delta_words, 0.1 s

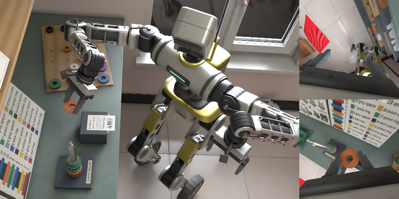R -189 1079 797, -40 86 -33, -64 -1 77, 54. L 346 1038 578, 0 100 0, -72 0 69, 110. Base. Camera 1323, 7 78 62, 100 -9 0

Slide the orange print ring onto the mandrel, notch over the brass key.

R right 5 up 14 near 52 cw 6 close 10 L right 0 tipaway 0 B500500500
